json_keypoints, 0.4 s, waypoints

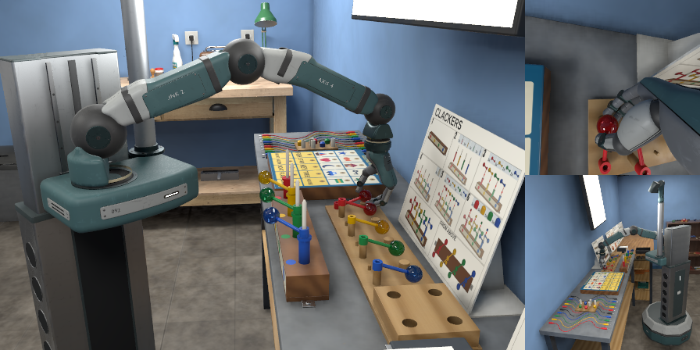R 317 589 45, -59 -10 -80, 79 13 -60, 26, tips 15 25 124, 24 66 125, 6 66 125. Base. Camera 1101 -461 541, -71 63 -32, 67 74 -2
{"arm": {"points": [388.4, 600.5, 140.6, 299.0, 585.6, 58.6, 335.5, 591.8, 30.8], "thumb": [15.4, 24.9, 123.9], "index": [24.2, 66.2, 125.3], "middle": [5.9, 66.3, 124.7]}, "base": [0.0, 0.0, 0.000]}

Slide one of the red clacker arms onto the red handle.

{"arm": {"points": [382.7, 599.9, 176.5, 300.2, 580.2, 90.1, 325.0, 586.3, 71.0], "thumb": [16.4, 41.9, 118.9], "index": [22.2, 56.2, 122.3], "middle": [5.9, 58.3, 121.7]}, "base": [0.0, 0.0, 0.001]}
